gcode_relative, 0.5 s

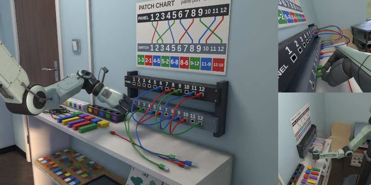R 195 672 121, 44 65 -62, 83 -56 0, 0, tips 14 50 147, 22 66 150, 8 54 77, -14 51 68. Base. Camera 698 -254 411, -45 87 -20, 89 45 0

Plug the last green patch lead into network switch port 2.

G91 G1 X-17.3 Y-19.6 Z22.5 A-0.9 B0.3 C2.6 S12.0
M100 (thumb) -1.2 -32.1 9.8
M100 (index) -5.6 32.1 10.7
M100 (middle) -0.5 -0.2 7.7
M100 (ring) 0.1 -1.7 8.7
